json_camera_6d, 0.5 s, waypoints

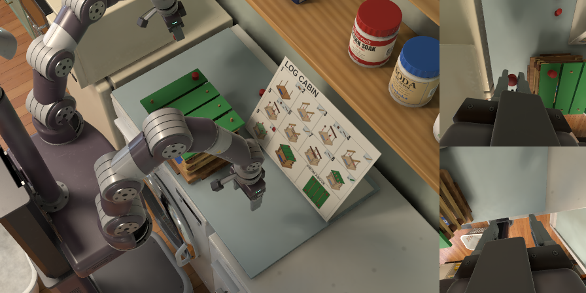R 75 134 1639, 2 51 86, 57 70 -43, 68. L -131 -355 1878, 19 43 88, 38 80 -47, 21. Base. Camera 1694, -3 -51 -86
{"right": {"position": [0.075, 0.134, 1.639], "rotation": [0.822, -0.500, 0.274, 0.570, 0.701, -0.429], "gripper": 0.068}, "left": {"position": [-0.131, -0.355, 1.878], "rotation": [0.907, -0.421, 0.011, 0.375, 0.797, -0.474], "gripper": 0.021}, "base": [0.000, 0.000, 0.000]}

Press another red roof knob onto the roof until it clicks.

{"right": {"position": [0.075, 0.134, 1.639], "rotation": [0.821, -0.501, 0.272, 0.570, 0.701, -0.429], "gripper": 0.068}, "left": {"position": [-0.178, -0.276, 1.772], "rotation": [0.670, -0.711, 0.212, 0.730, 0.579, -0.363], "gripper": 0.000}, "base": [0.000, 0.000, 0.000]}
